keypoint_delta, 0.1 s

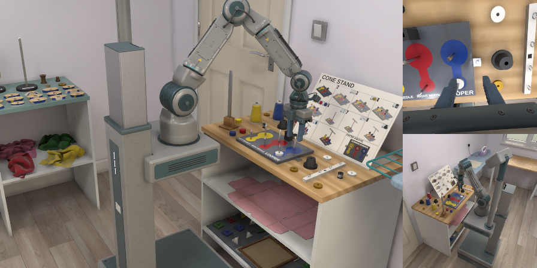R 374 664 1552, -1 100 0, 54 0 -84, 46. Base. Camera 1524, 0 39 92, 100 -1 0

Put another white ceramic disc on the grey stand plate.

R560508499 B500500500
